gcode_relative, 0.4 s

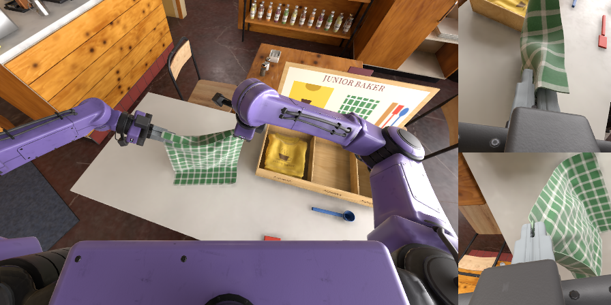R 454 -46 323, 35 3 -94, -89 33 -32, 3. L 458 197 283, -1 -85 -53, -100 1 0, 6. Base. Head 0 60. Camera 117 0 779, 50 0 -87, 0 -100 0

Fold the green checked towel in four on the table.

T1 G91 G1 X37.7 Y0.2 Z-35.0 A-0.2 B0.4 C-1.6 S5.0
T2 G91 G1 X37.7 Y-0.2 Z-35.2 A0.5 B0.1 C0.2 S0.4
